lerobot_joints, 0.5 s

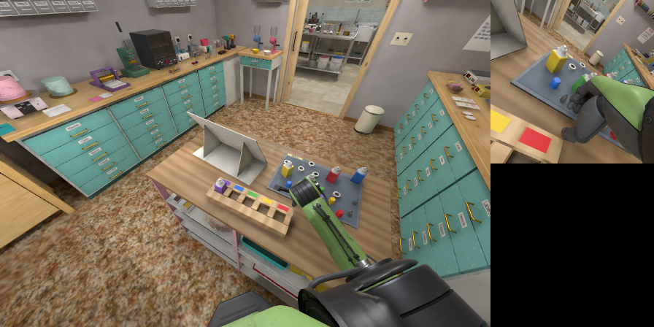R joints -4 30 124 -97 57, 419 -342 77, 0 0 -100, 66 -75 0, 36, tips 15 21 124, 24 72 125, 6 72 125, -10 41 66. Torso joints 765. Base. Head -17 46. Camera 127 -24 682, 66 -21 -72, -30 -95 0
{"j1.pos": -3.9, "j2.pos": 30.4, "j3.pos": 124.1, "j4.pos": -97.2, "j5.pos": 57.3, "grip.pos": 38, "thumb_x.pos": 15.1, "thumb_y.pos": 21.0, "thumb_z.pos": 124.4, "index_x.pos": 24.0, "index_y.pos": 72.5, "index_z.pos": 125.3, "middle_x.pos": 6.4, "middle_y.pos": 72.4, "middle_z.pos": 125.2, "ring_x.pos": -10.0, "ring_y.pos": 40.5, "ring_z.pos": 65.7, "t1.pos": 765.2, "forward.pos": 0.0, "left.pos": 0.0, "turn_left.pos": 0.0, "pan.pos": -17.3, "tilt.pos": 45.9}

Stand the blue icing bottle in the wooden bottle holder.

{"j1.pos": -1.0, "j2.pos": 32.8, "j3.pos": 122.3, "j4.pos": -102.3, "j5.pos": 63.0, "grip.pos": 38, "thumb_x.pos": 15.2, "thumb_y.pos": 21.1, "thumb_z.pos": 124.4, "index_x.pos": 24.0, "index_y.pos": 72.6, "index_z.pos": 125.3, "middle_x.pos": 6.3, "middle_y.pos": 72.5, "middle_z.pos": 125.2, "ring_x.pos": -10.0, "ring_y.pos": 40.5, "ring_z.pos": 65.8, "t1.pos": 765.2, "forward.pos": 0.0, "left.pos": 0.0, "turn_left.pos": 0.1, "pan.pos": -17.2, "tilt.pos": 45.9}
